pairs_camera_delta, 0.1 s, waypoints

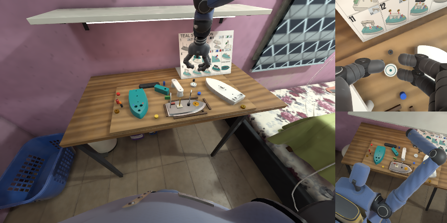R 181 -277 714, 12 39 91, 96 18 -20, 21, tips 0 -22 159, 15 21 160, -15 21 160. Base. Head 3 48. Camera 478, 0 -67 -75

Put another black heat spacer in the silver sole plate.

position x=+13 y=+5 z=+57 rotation rx=-1.0 ry=-3.5 rz=-13.0 grip=+1 thumb thumb_x=+0 thumb_y=+0 thumb_z=+0 index index_x=+0 index_y=-1 index_z=+0 middle middle_x=+0 middle_y=+0 middle_z=+0 | base forward=+0 left=+0 turn_left=+0.0 | head pan=+0.0 tilt=-0.1
